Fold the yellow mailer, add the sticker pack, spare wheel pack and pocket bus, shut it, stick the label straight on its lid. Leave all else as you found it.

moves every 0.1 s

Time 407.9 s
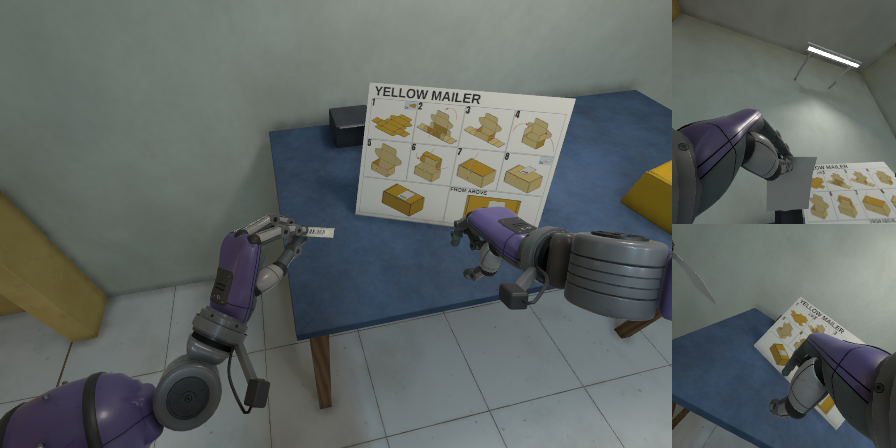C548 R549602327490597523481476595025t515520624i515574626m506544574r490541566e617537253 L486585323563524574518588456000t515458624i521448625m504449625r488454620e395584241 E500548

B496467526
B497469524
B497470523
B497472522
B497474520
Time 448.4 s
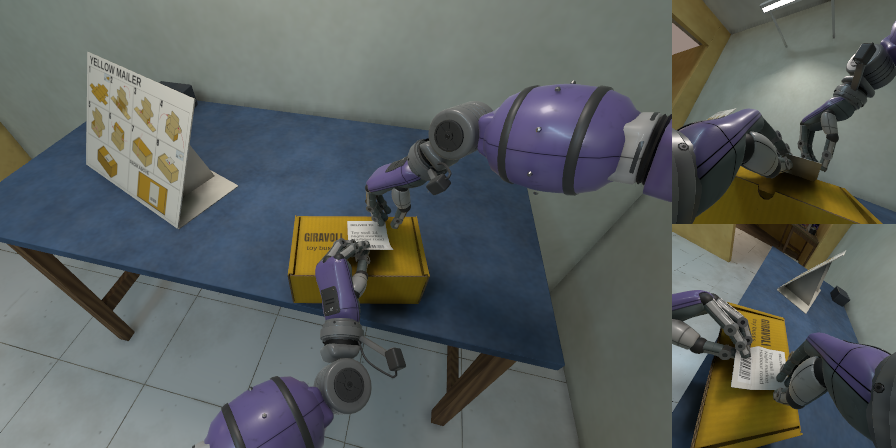C548 R522611355512599492415514551010t515534625i521559626m504560626r488560622e583537295 L510613338546526585555566450000t515456624i522449625m504448624r488452622e442603245 E500548

R476511500
R487511499
R496508499e496501502
R500507500
R500507500
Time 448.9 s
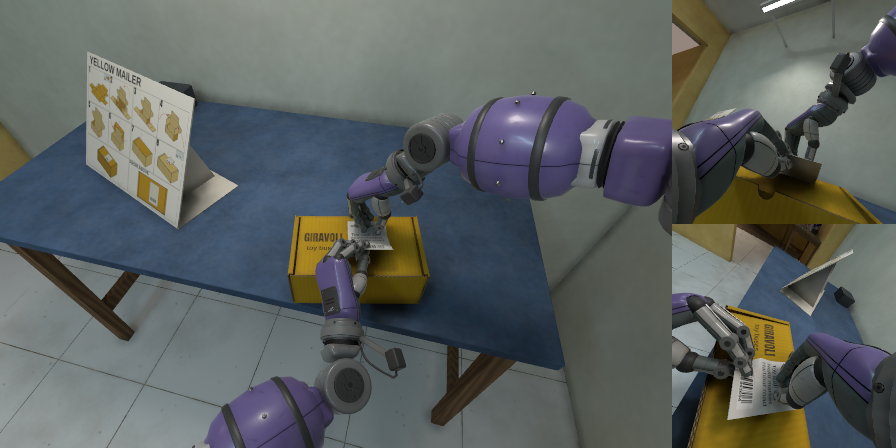C548 R515616355512599493415514551010t515534625i521559625m504559626r488560622e578539297 L510613338546526585555566450000t515456624i522449625m504448624r488452622e442603245 E500548

hold
hold
Ri500502501
Ri501503501m500503501
hold
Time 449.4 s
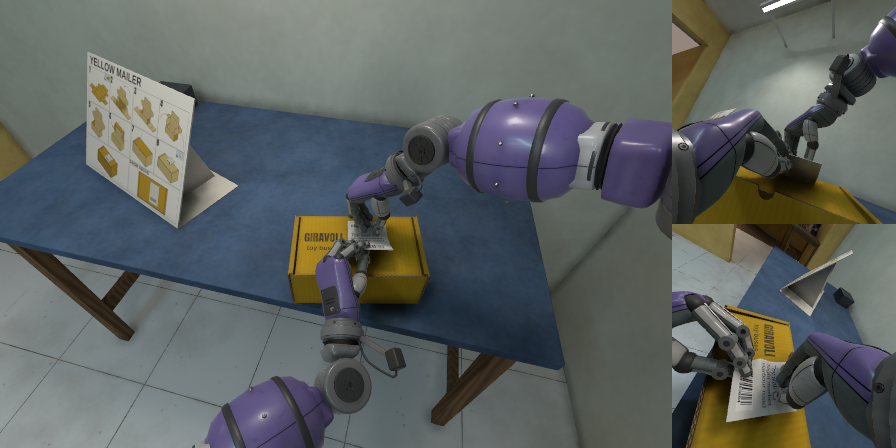C548 R515616355511599493415513551008t515534625i521557625m504558625r488560622e578539297 L510613338546526585555566450000t515456624i522449625m504448624r488452622e442603245 E500548

Rm499503501
Ri500504501 Lt501488495i498510496m501504498
Lt500496499i499503499m500502500
R501503499i500505501m500503501 Lt500501500i500499500m500499500r500499500
Lt500501500i501499500m500499500r500498500
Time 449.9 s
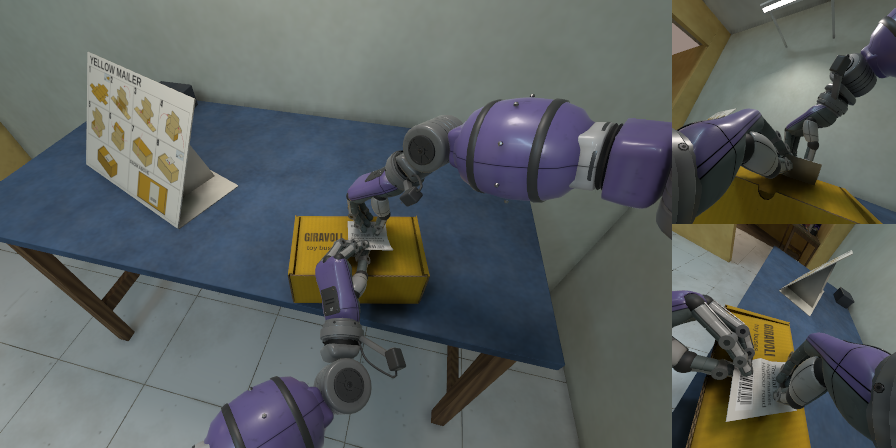C548 R515616355512599493415513551009t515534625i521558625m504559625r488560622e578539297 L510613338546526585555566450000t515458624i522447626m504448624r488452622e442603245 E500548

Rm500503501 Lt500502500i501498500m500498500r500497500
Ri500505501 Lt500502500i500498500m500497500r500497500
Lt500507500i500494500m500494500r500493500
Lt501514500i500490500m500489501r500487500
Ri501505502m500503502 Lt501516500i499491500m500492501
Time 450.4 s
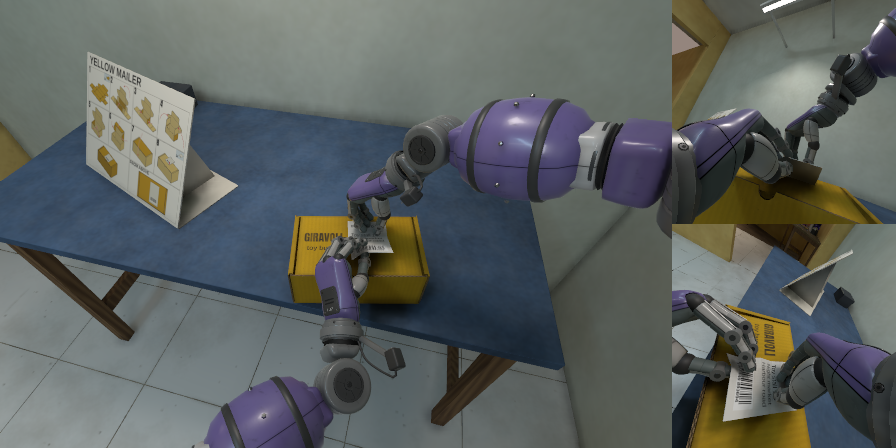C548 R515616355512599493415514551010t515534625i521559625m504560625r488560622e578539297 L510613338546526585555566450008t514463624i522441625m504440624r488442621e442603245 E500548

Lt502514500r500492500
L501500500t502509500
Rm500503502
Lt503502500
Ri500506502 Lt503500501
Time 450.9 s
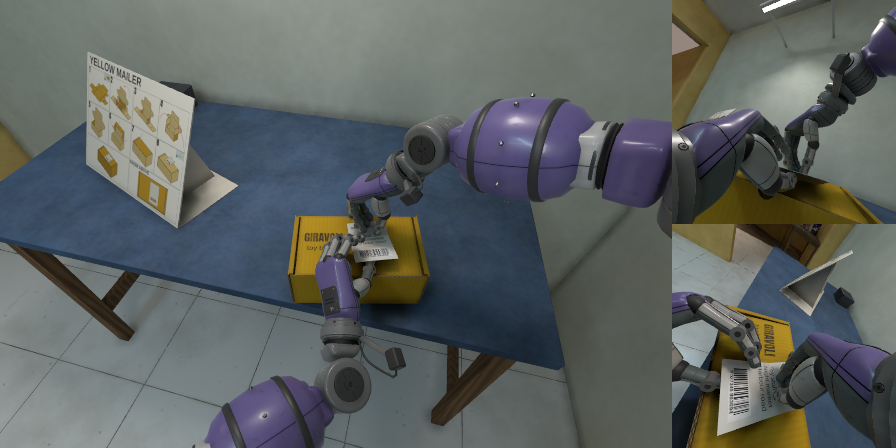C548 R515616355512599493415514551010t515534625i521559625m504559625r488560622e578539297 L510613338546526585555566450026t514477623i521435625m504436625r488435621e442603245 E500548

Lt503499501
L499500500500502500500t502498501
L497500501500505500500t502498501
Ri500506501 L495500502500506500500t501498500
L494501502500506500500t500497500
